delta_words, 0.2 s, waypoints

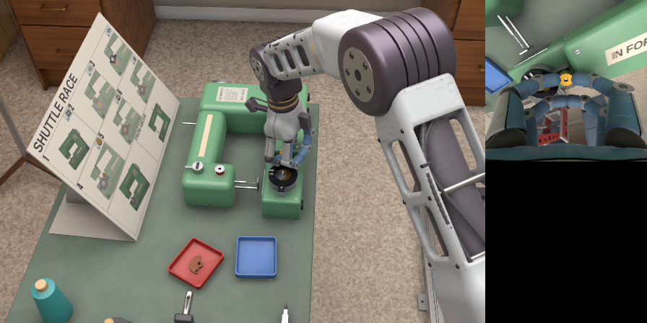R 64 909 808, 13 99 -7, 53 -1 85, 13, tips 18 -14 131, 18 15 131, -18 6 130, -18 -5 129. Base. Camera 999, -3 75 66, 100 4 0

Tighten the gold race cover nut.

R left 5 near 6 cw 24 tipleft 1 close 13t500508496i500488493m500490493r500510493 B500500500
